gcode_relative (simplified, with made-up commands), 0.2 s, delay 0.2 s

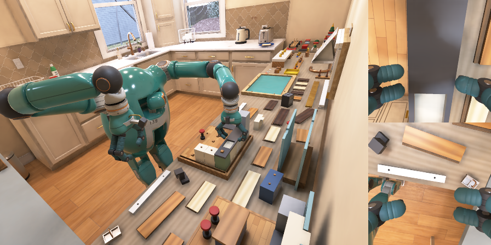R 399 -362 278, 0 1 -100, 26 -97 -1, 48, tips 0 -33 131, 12 32 131, -12 32 131. L 550 44 105, 4 0 -100, 100 1 4, 52, tips 0 36 134, 12 -34 133, -12 -34 133. Base. Camera 841 -621 639, -55 66 -51, 81 58 -13

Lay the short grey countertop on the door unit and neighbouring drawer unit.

T1 G91 G1 X0.0 Y0.0 Z0.0 A0.0 B0.0 C0.0 S49.1
T2 G91 G1 X0.0 Y0.0 Z3.5 A0.0 B0.0 C0.0 S54.3
